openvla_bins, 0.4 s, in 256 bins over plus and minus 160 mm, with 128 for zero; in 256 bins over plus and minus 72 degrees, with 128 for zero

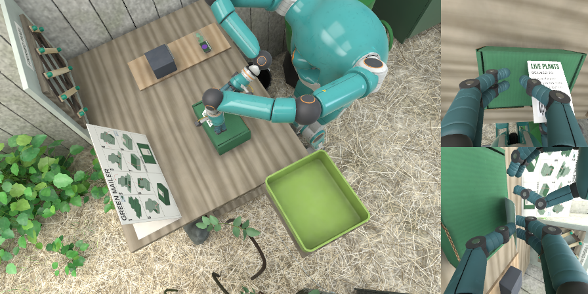R -1 -179 1270, -68 64 37, -54 -9 -84, 0, tips 0 -5 143, 12 6 146, -12 6 146. L -17 -87 1255, 3 30 95, -49 -83 28, 14, tips 0 16 146, 12 -15 147, -12 -15 147. Base. Camera 1254, -11 -39 -92

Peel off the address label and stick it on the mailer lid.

140 129 146 128 128 128 0 128 128 128 128 128 128 128 128 128 119 109 145 121 133 127 29 128 128 128 128 128 128 128 128 128 128 128 128
